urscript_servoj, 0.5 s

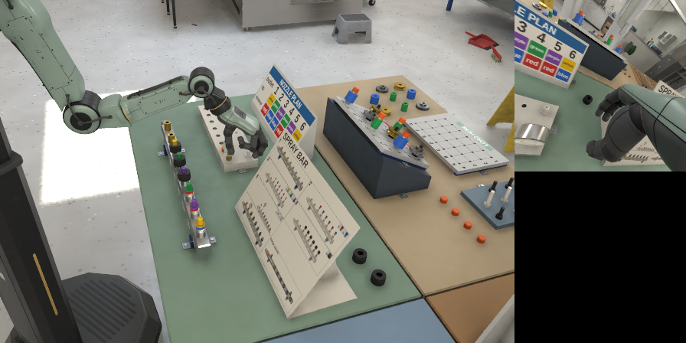R joints 49 11 100 -6 -76 8, 453 -429 140, -3 1 -100, 54 -84 -2, 54, tips 20 20 149, 31 92 150, 9 92 150, -13 48 80. Torso joints 823. Base. Camera -505 -1129 977, 66 44 -61, 58 -82 3
servoj([0.8490, 0.1975, 1.7375, -0.1095, -1.3216, 0.1424])
rq_move(136)
set_thumb([0.020, 0.020, 0.149])
set_index([0.031, 0.092, 0.150])
set_middle([0.009, 0.092, 0.150])
set_ring([-0.013, 0.048, 0.080])
set_torso([0.823])
set_base([0.000, 0.000, 0.0000])

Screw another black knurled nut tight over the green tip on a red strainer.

servoj([0.8457, 0.4369, 1.2693, -0.0852, -1.0713, 0.1276])
rq_move(135)
set_thumb([0.020, 0.019, 0.149])
set_middle([0.009, 0.093, 0.150])
set_ring([-0.013, 0.048, 0.079])
set_base([0.000, 0.000, -0.0003])
